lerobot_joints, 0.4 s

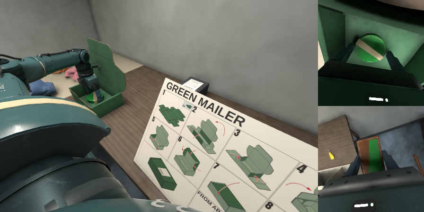R joints 134 81 -95 116 96 -101 40, 393 -382 307, 45 -3 -89, -8 -100 0, 63. L joints 74 93 -86 63 96 -80 -30, 300 708 26, 1 0 -100, 1 -100 0, 96. Torso joints 309. Base. Head 42 40. Camera 93 57 446, 57 51 -64, 67 -74 0
{"right_j1.pos": 134.5, "right_j2.pos": 81.0, "right_j3.pos": -94.9, "right_j4.pos": 116.3, "right_j5.pos": 96.4, "right_j6.pos": -101.0, "right_j7.pos": 39.6, "right_grip.pos": 58, "left_j1.pos": 74.1, "left_j2.pos": 93.0, "left_j3.pos": -85.8, "left_j4.pos": 62.7, "left_j5.pos": 96.4, "left_j6.pos": -79.7, "left_j7.pos": -30.1, "left_grip.pos": 87, "t1.pos": 308.8, "forward.pos": 0.0, "left.pos": 0.0, "turn_left.pos": 0.0, "pan.pos": 42.0, "tilt.pos": 40.1}

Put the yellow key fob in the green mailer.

{"right_j1.pos": 134.5, "right_j2.pos": 81.1, "right_j3.pos": -94.9, "right_j4.pos": 116.3, "right_j5.pos": 96.4, "right_j6.pos": -101.0, "right_j7.pos": 39.6, "right_grip.pos": 55, "left_j1.pos": 79.1, "left_j2.pos": 96.8, "left_j3.pos": -75.2, "left_j4.pos": 68.6, "left_j5.pos": 90.0, "left_j6.pos": -93.7, "left_j7.pos": -27.3, "left_grip.pos": 87, "t1.pos": 308.8, "forward.pos": 0.0, "left.pos": 0.1, "turn_left.pos": 0.0, "pan.pos": 41.8, "tilt.pos": 40.1}
